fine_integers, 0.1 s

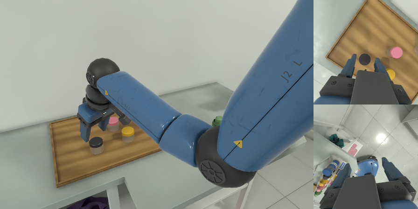R 637 -213 205, 0 0 -100, -17 -99 0, 94. L 381 624 84, 20 31 -93, 84 -54 0, 56. Base. Camera -103 397 475, 86 6 -51, 8 -100 1
63674,-21317,20541,-31299,2682,-27,9400,38148,62402,8445,-25583,-14019,-4952,5561,0,0,0

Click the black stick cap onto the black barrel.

63679,-21300,20544,-31299,2683,-26,9400,38225,62326,6811,-25588,-14018,-4948,5561,1,0,1
